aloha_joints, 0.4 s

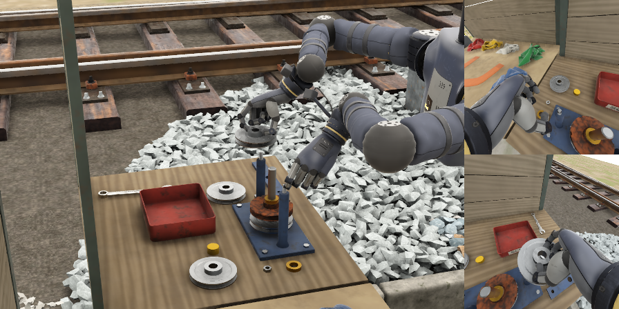R joints 90 47 -93 124 45 -82 124, 542 -135 216, 24 37 -90, 83 -56 -1, 21, tips 16 24 108, 17 74 108, 6 45 62, -10 43 56, -22 42 51. L joints 93 34 -100 131 49 -105 158, 482 118 200, 36 -24 -90, -56 -83 0, 29, tips 16 -16 107, 16 -77 108, 6 -43 74, -10 -40 66, -22 -39 60. Torso joints 720. Base. Camera 714 1506 929, -6 -90 -42, -100 7 -1
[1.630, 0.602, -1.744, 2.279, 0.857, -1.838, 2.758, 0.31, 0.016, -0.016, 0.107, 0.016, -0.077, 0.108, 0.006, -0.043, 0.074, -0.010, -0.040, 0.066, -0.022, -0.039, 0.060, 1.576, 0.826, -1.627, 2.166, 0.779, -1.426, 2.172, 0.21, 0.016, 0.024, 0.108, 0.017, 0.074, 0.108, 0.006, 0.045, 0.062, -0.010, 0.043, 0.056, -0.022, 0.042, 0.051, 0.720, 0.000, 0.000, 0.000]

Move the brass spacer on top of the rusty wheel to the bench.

[1.602, 0.278, -1.707, 2.004, 0.900, -1.873, 2.794, 0.31, 0.015, -0.016, 0.107, 0.016, -0.077, 0.108, 0.006, -0.044, 0.074, -0.010, -0.040, 0.066, -0.021, -0.039, 0.060, 1.511, 1.053, -1.691, 2.107, 0.702, -1.178, 2.023, 0.05, 0.020, 0.055, 0.089, 0.024, 0.040, 0.086, 0.006, 0.045, 0.063, -0.011, 0.043, 0.056, -0.021, 0.041, 0.051, 0.720, 0.000, 0.000, 0.000]
